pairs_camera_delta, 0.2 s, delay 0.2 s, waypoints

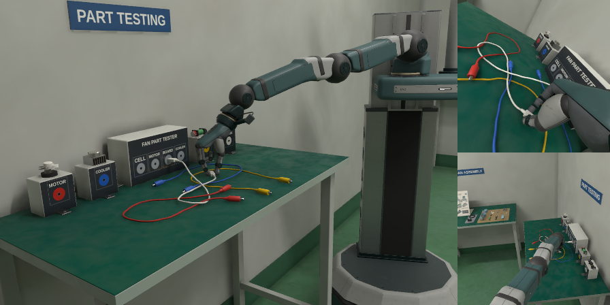R -50 54 1201, 8 99 13, -96 11 -27, 2, tips 16 34 125, 16 58 126, 7 44 66. Base. Camera 1148, -3 -97 -24

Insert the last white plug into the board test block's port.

position x=+1 y=+2 z=+1 rotation rx=+2.0 ry=-3.1 rz=-0.1 grip=-2 thumb thumb_x=-1 thumb_y=+9 thumb_z=-2 index index_x=+1 index_y=-7 index_z=-2 middle middle_x=+0 middle_y=+0 middle_z=-2 | base forward=+0 left=+0 turn_left=+0.0
